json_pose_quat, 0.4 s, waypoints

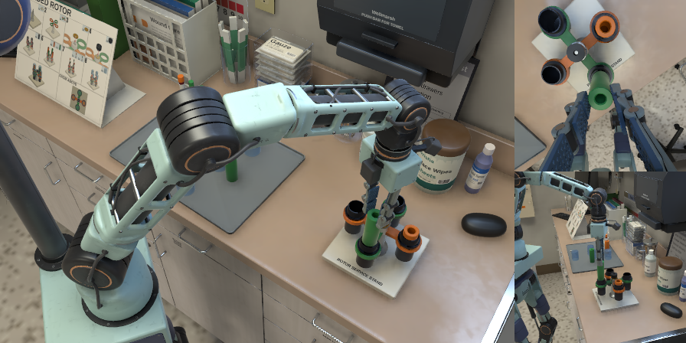R 556 -44 232, 0 0 -100, 18 -98 0, 31. Base. Camera 145 -570 1077, 20 63 -75, 94 -33 -3
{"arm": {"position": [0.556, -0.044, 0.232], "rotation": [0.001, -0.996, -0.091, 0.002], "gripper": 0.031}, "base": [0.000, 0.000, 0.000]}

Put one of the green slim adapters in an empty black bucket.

{"arm": {"position": [0.556, -0.044, 0.189], "gripper": 0.024}}
